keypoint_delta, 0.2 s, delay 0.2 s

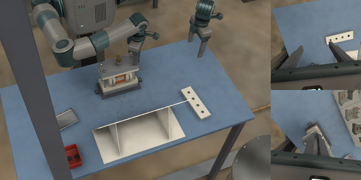R 51 1339 1157, 0 100 0, -33 0 -95, 12. L 343 1301 1224, 0 100 0, 36 0 -93, 98. Base. Camera 2420, 3 81 59, 100 -3 0

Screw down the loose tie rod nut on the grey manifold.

R500500500514500476484500525 L500500500 B500500500
